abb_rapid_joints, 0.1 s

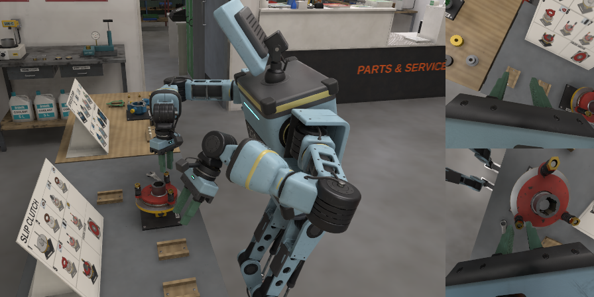R joints 102 26 -87 107 -92 90 -49, 422 -62 164, 1 5 -100, 77 64 4, 26. L joints 109 78 -82 133 -109 86 66, 427 361 254, 50 11 -86, 21 -98 0, 45. Torso joints 489. Base. Camera 536 1187 855, -23 -87 -44, -97 24 2
T_ROB_R: MoveAbsJ [101.9,25.9,-86.9,106.6,-91.8,89.7,-49.4], vmax, fine, tool0;
T_ROB_R: g_MoveTo 26.2;
T_ROB_L: MoveAbsJ [109.2,77.9,-82.5,132.7,-109.4,85.8,66.3], vmax, fine, tool0;
T_ROB_L: g_MoveTo 44.8;
Set_torso [489.1];
Set_base [0.0,0.0,0.0];

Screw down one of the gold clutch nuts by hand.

T_ROB_R: MoveAbsJ [102.5,24.2,-87.9,105.1,-91.4,91.7,-53.7], vmax, fine, tool0;
